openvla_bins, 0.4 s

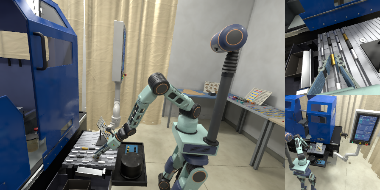R -295 385 917, -77 62 13, -5 -26 96, 17. Base. Camera 1514, 9 -96 -26

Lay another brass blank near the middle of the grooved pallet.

127 132 129 128 128 128 55 128 128 128
